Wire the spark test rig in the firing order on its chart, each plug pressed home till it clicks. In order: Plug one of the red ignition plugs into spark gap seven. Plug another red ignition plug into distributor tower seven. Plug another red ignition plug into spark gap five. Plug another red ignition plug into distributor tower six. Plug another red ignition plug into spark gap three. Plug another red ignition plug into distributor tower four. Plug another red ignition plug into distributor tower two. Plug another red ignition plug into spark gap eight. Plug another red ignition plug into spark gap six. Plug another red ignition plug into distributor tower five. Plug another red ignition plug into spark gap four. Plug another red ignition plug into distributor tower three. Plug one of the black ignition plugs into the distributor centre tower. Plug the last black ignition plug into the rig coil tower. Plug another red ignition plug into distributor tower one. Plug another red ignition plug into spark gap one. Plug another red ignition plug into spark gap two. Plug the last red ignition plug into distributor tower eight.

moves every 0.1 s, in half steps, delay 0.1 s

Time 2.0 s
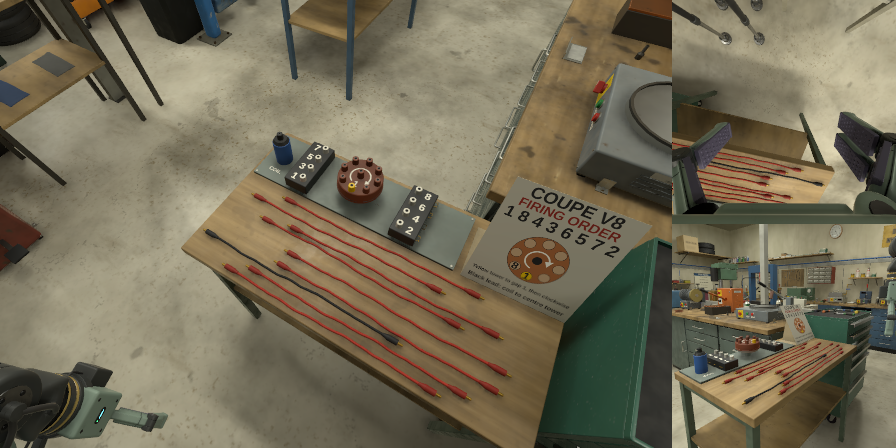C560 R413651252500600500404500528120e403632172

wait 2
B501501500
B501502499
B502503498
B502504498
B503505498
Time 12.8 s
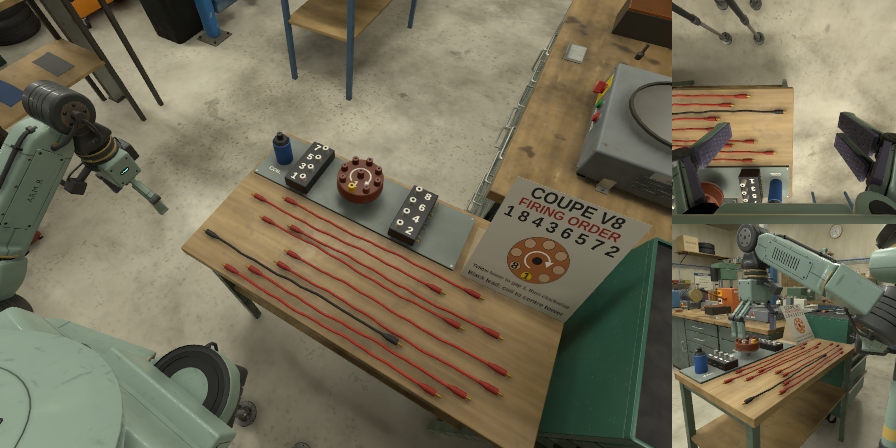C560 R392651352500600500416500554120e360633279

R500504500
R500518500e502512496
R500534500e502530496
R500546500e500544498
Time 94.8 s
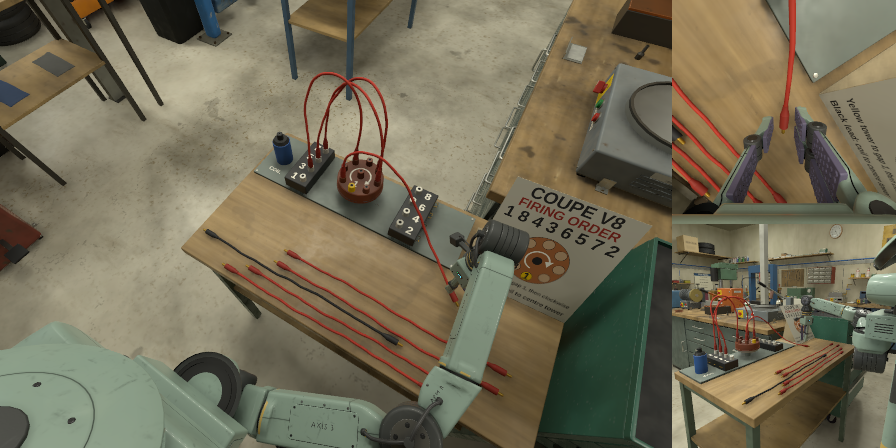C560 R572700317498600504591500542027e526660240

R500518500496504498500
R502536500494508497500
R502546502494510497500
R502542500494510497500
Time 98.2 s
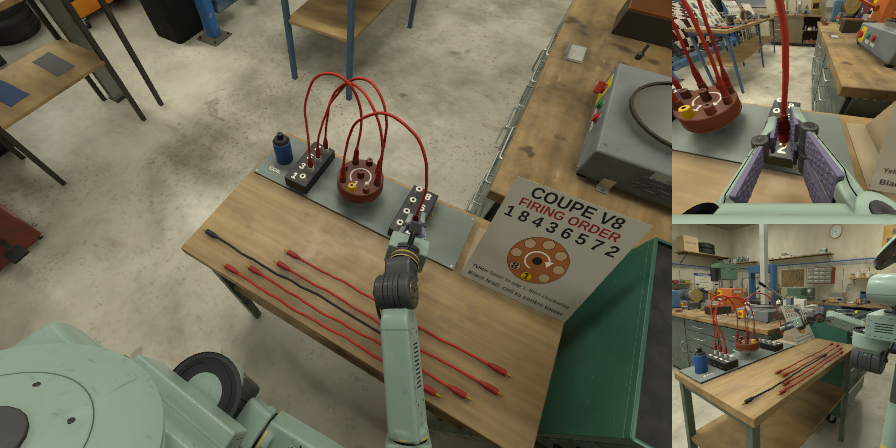C560 R546679353534538586593500463014e521683214

R526514591511500495500e527528583
R527514585508500497500e522516579
R527514581506500497500
R526514573504500496500
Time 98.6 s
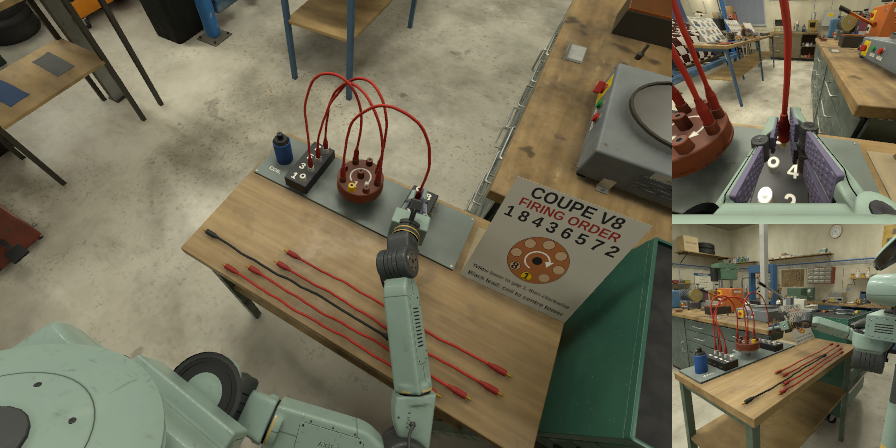C560 R552681372536529589593500463014e527689231

R523514563504500498500
R517518550504500498500
R512522539
R508518521
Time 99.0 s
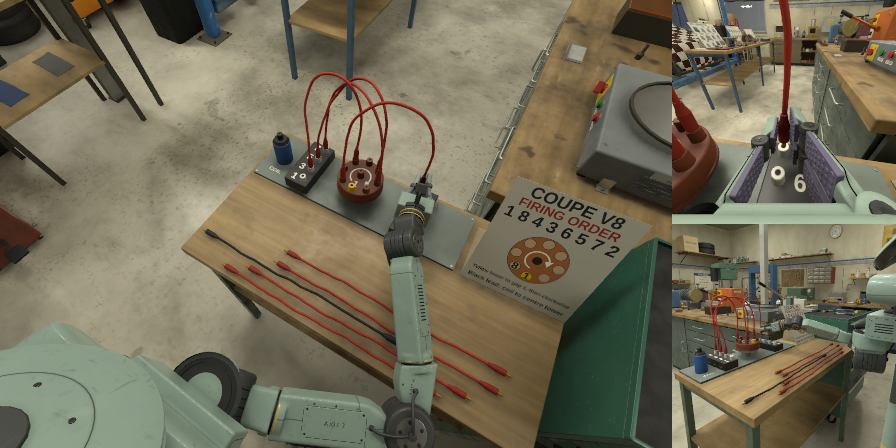C560 R557684386535526590593500463014e529693244

R503510508
hold
hold
hold
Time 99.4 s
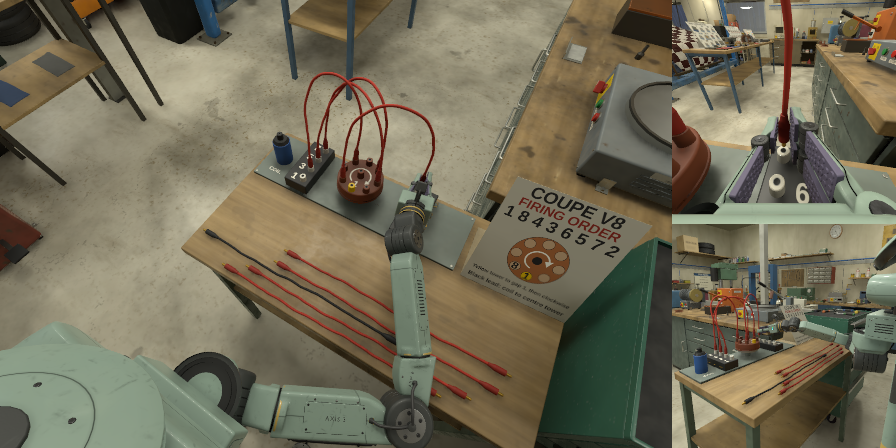C560 R558687388536525590593500463014e530695246

hold
R498506498502500498500
R496512498
R498514498
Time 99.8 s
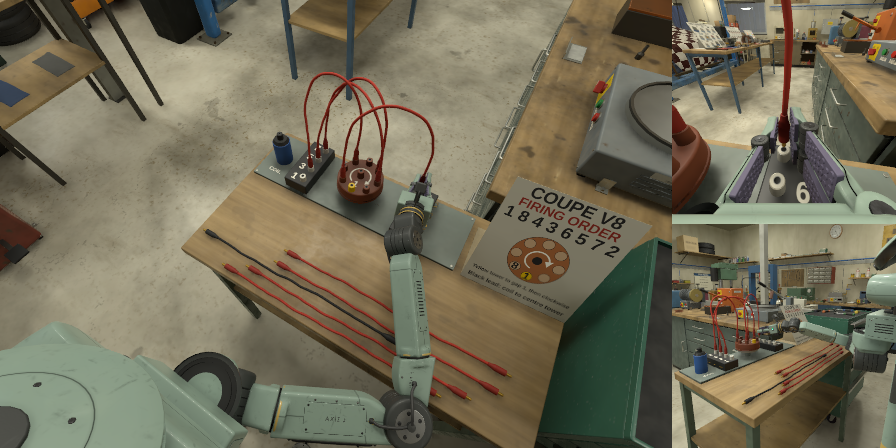C560 R558688388536525590593500463014e529695246

R500512500
R500514500
R500518500e498508496
R500522500
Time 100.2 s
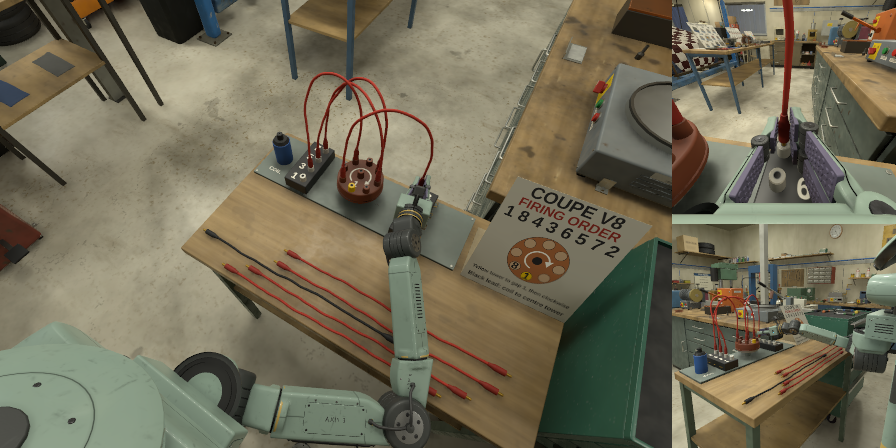C560 R558690388536524590593499463014e529698246

R500524502
R500526502
R500528502
R502520502
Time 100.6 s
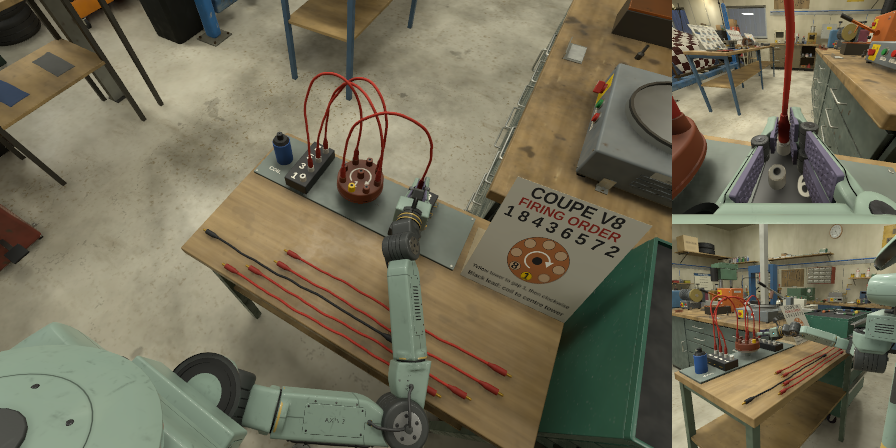C560 R557692388536522590593499463014e528701245

R500506502
R500502502
R500498502
R500496502
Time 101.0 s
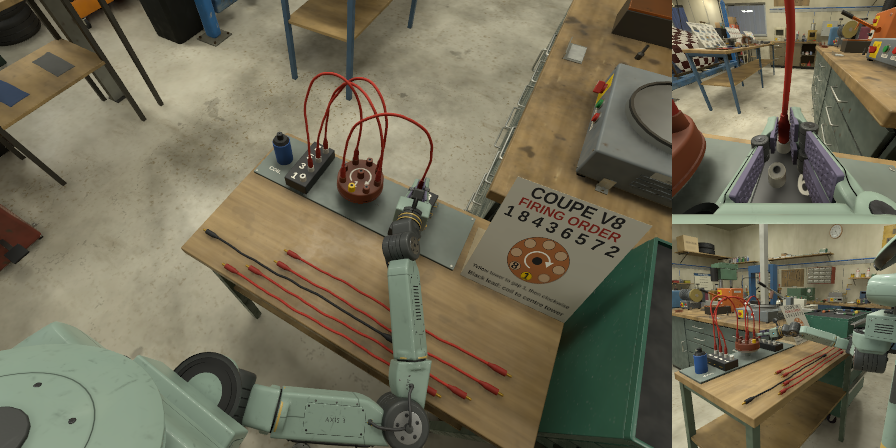C560 R558692388536524590593500463014e528700245

hold
hold
R500496500502498500510
R500496500502498500507
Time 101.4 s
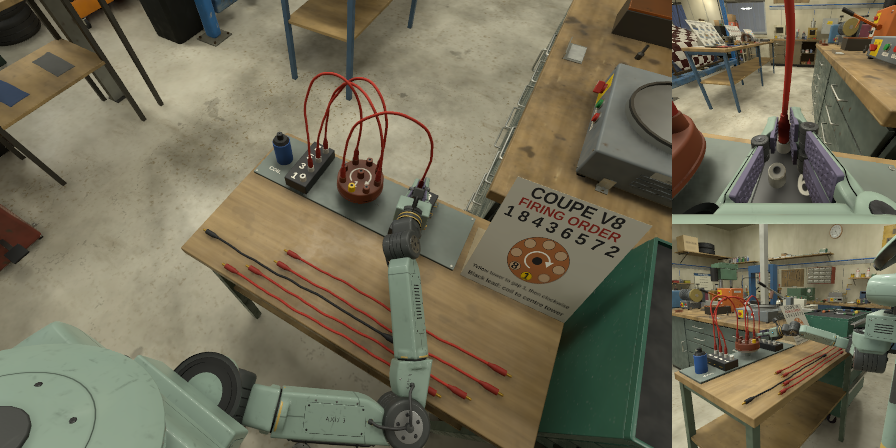C560 R558692388536525590593500463014e529699246

hold
hold
R500502500
R496498485
R488494466
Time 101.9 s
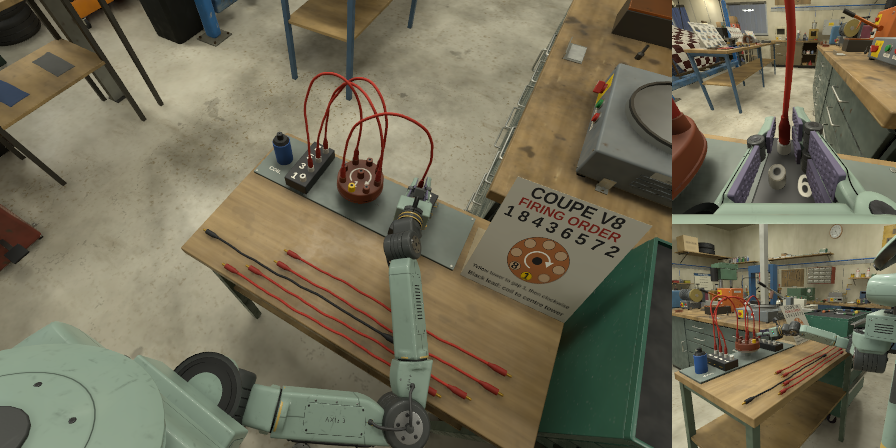C560 R558692388535524590593500464021e529699245

R480490444496502502500e494490445
R474488425492502503500e493470435
R466486406485502504500e487458414
R459488391481504508506e480446405
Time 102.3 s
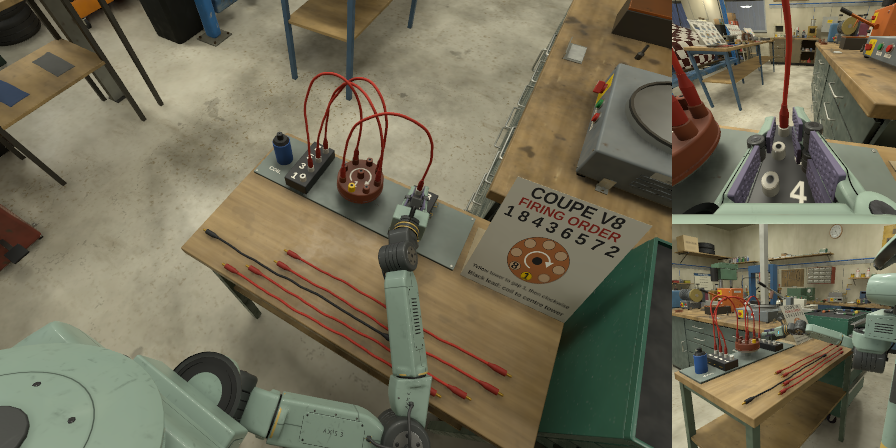C560 R553690377536527589593500463021e527697235

R462486381477502510500
R469488378475500509500
R483488375471498511500
R502490371466494512500
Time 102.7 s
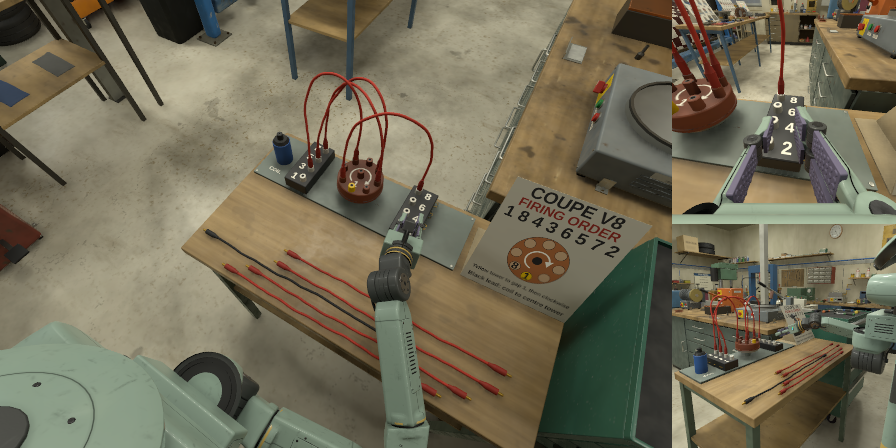C560 R545687353536542584592500461027e520685214

R522490374464488512500
R538490375464486512500
R547490382462480512500e477478473
R555490381459474512500e491480491
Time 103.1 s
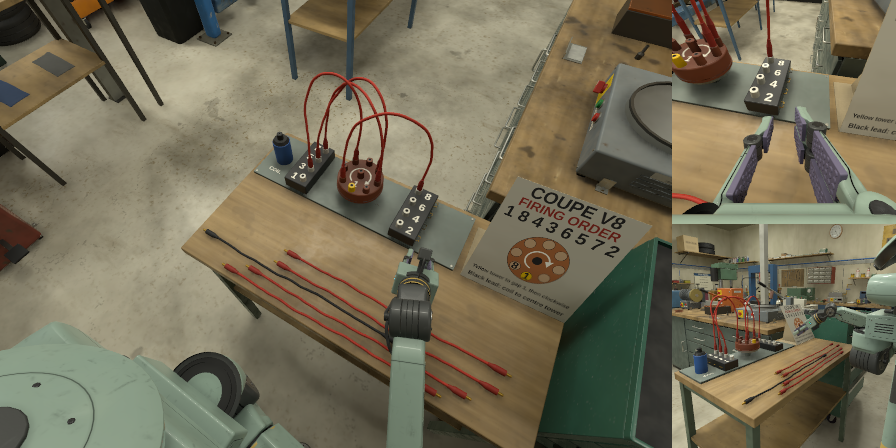C560 R547685326527563573594499467027e509675198

R558494392457468509500
R561498400455460507500
R557500416457454503500
R554504431460452500500
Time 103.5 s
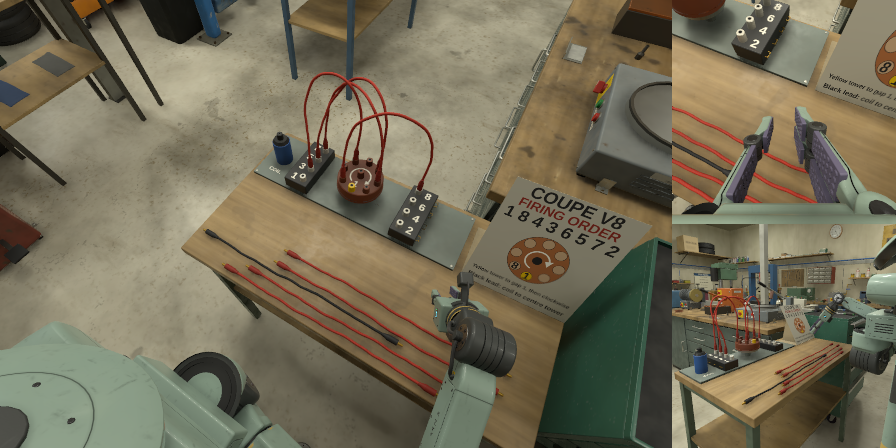C560 R559684302506584554599499490027e510669200

R553506441460452496500
R552508449463450492500e524456559
R549510457465448488500e514444554
R546510463467448486500e509452547
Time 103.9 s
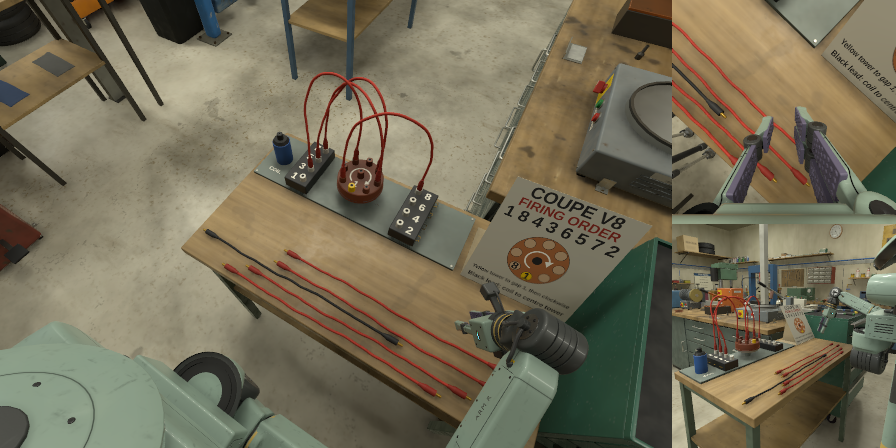C560 R570685288493595529597500526027e516661211

R546510465470448483500
R546512465472446481500
R544516465474446477500
R542518464477448475500
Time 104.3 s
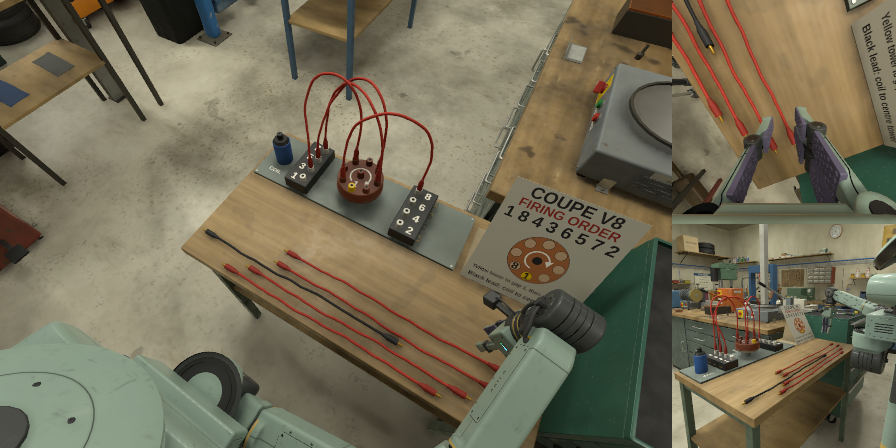C560 R579687280497600505579500561027e518654219

R540528466479448474500
R538540468482454476500
R524546478490468483500
R511544489495486491500
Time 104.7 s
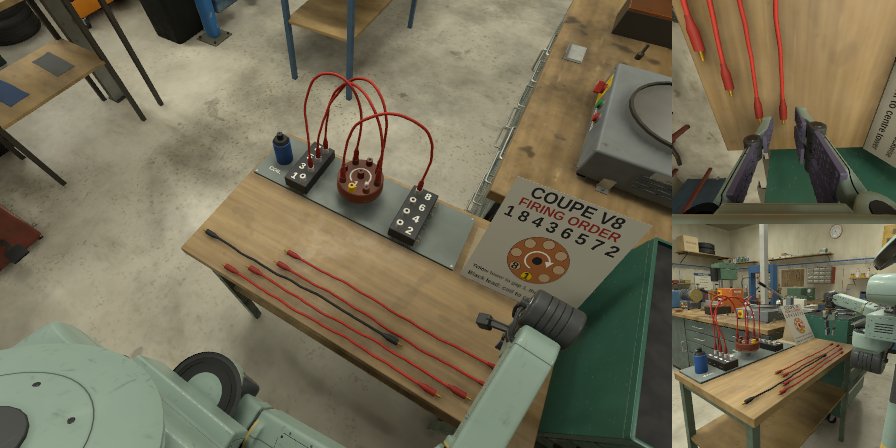C560 R587693273515599491552500585027e516655216

R502534500
R500520500
R500508500
R500502500
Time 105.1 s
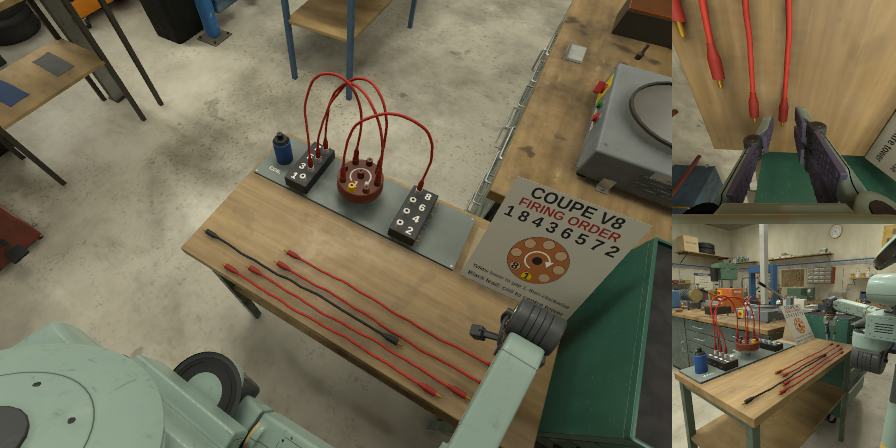C560 R589701272519598490546500589027e516658213

hold
hold
R500518500500504500500
R500536500500508500500
R500546500500510502500
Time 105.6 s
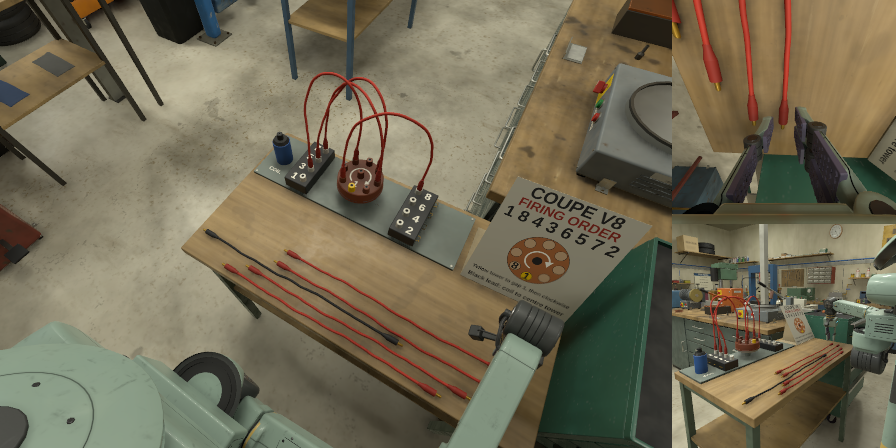C560 R589704272519598490548500588027e516659213

R500542500502510500500
R500528502
R498516500500502500473
hold
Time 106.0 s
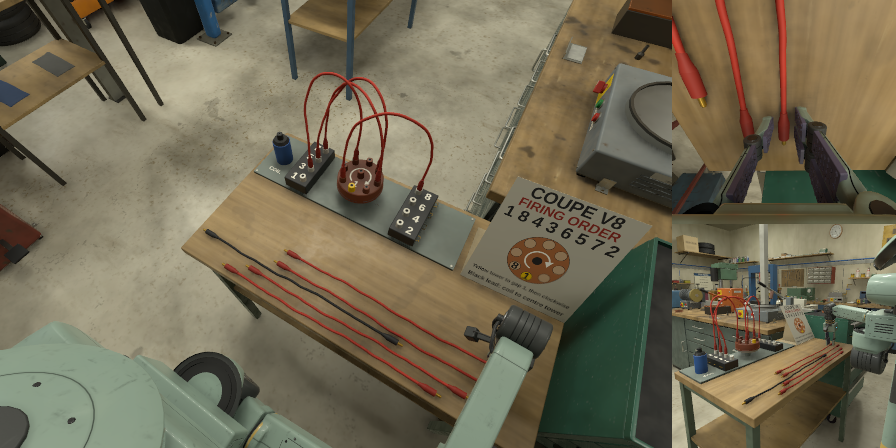C560 R589711272518598489553500585027e517663212

hold
hold
hold
hold
